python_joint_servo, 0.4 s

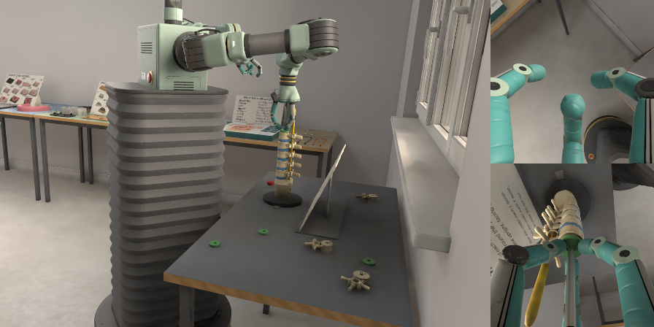R joints 104 45 -110 129 117 -90 20, 391 -187 287, 2 1 -100, 2 100 1, 18, tips 0 -17 145, 15 8 146, -15 8 146. L joints 121 60 -109 123 100 -95 -144, 526 329 436, 57 15 -81, 49 -85 19, 48, tips 0 32 139, 38 -22 146, 18 11 95. Torso joints 447. Base. Camera -434 -1434 523, 46 85 -25, 89 -46 5
right.servo_j([1.816, 0.785, -1.914, 2.245, 2.044, -1.566, 0.344])
right.gripper.move(0.018)
right.move_thumb(0.000, -0.017, 0.145)
right.move_index(0.015, 0.008, 0.146)
right.move_middle(-0.015, 0.008, 0.146)
left.servo_j([2.107, 1.053, -1.909, 2.152, 1.739, -1.663, -2.510])
left.gripper.move(0.048)
left.move_thumb(0.000, 0.032, 0.139)
left.move_index(0.038, -0.022, 0.146)
left.move_middle(0.018, 0.011, 0.095)
torso.move(0.447)
base.move(0.000, 0.000, 0.000)

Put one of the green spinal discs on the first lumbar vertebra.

right.servo_j([1.815, 0.785, -1.915, 2.243, 2.044, -1.566, 0.343])
right.gripper.move(0.038)
right.move_thumb(0.000, -0.029, 0.147)
right.move_index(0.025, 0.014, 0.146)
right.move_middle(-0.025, 0.014, 0.147)
left.servo_j([2.106, 1.053, -1.909, 2.151, 1.739, -1.663, -2.510])
left.move_middle(0.017, 0.011, 0.095)
